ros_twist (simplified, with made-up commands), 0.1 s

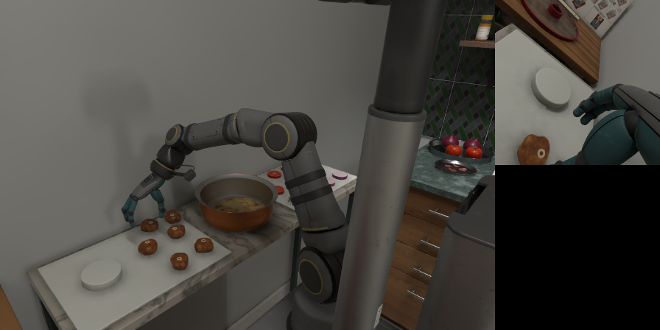R 516 124 111, 0 1 -100, 26 96 1, 61, tips 13 3 105, 18 76 105, 4 76 105. Base. Camera -183 494 586, 63 -67 -40, -72 -70 2

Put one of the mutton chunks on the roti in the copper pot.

twist: {linear: {x: 0.003, y: 0.000, z: -0.030}, angular: {x: 0.00, y: 0.00, z: 0.00}}
gripper: {position: 0.061}
thumb: {thumb_x: 0.000, thumb_y: 0.000, thumb_z: 0.000}
index: {index_x: 0.000, index_y: 0.000, index_z: 0.000}
middle: {middle_x: 0.000, middle_y: 0.000, middle_z: 0.000}
cmd_vel: {linear: {x: 0.000, y: 0.000}, angular: {z: 0.00}}
